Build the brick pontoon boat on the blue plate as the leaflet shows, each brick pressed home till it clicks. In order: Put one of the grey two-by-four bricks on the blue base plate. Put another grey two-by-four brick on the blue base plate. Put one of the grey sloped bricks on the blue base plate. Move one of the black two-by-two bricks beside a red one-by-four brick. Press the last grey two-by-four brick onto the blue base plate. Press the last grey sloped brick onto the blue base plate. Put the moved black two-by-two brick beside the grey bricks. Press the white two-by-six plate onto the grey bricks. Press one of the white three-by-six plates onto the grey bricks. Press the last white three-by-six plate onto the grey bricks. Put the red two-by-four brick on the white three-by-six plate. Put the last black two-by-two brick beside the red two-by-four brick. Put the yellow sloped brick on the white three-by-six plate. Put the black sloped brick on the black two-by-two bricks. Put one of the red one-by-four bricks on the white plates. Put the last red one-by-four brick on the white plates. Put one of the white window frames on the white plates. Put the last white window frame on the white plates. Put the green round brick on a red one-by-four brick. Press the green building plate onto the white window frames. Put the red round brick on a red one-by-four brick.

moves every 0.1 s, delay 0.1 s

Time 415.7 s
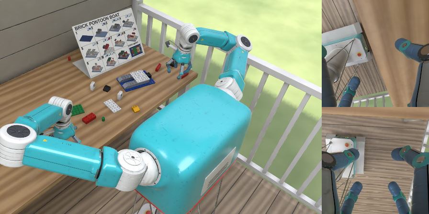C544 R539718539490599507598509519062t500462623i538500623m500537623r462500623e608689560 L430754445500600499402500519073t500543623i594500611m500457623r407500611e420673379

R500499500 B543549539
B540551534
B533552523
B522553505
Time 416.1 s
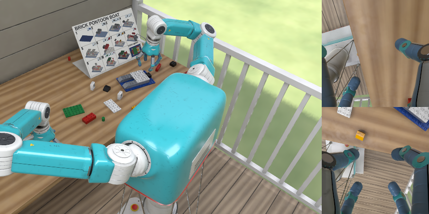C544 R503718549489599505593508535062t500462623i538500623m500537623r462500623e568689581 L412754437501600499400501502073t500543623i594500611m500457623r407500611e415673370

R504497498 L503497499
hold
R505498500
hold
